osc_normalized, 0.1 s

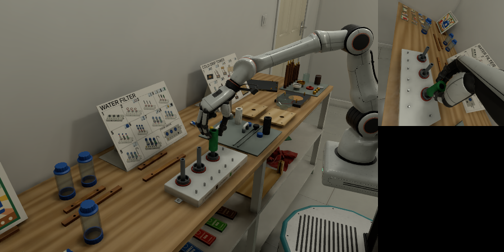R 634 302 940, 0 -1 -100, 78 62 0, 29, tips 22 41 176, 34 91 178, 9 92 178, -15 61 79, -31 59 72. Base. Camera 296 1364 1517, 35 -83 -44, -92 -39 0

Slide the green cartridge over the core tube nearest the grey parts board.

[0.000, 0.001, -0.062, 0.000, 0.000, 0.000, 0.79, 0.000, 0.000, 0.000, 0.000, 0.000, 0.000, 0.000, 0.000, 0.000, 0.000, 0.000, 0.000, 0.000, 0.000, 0.000, 0.000, 0.000, 0.000]
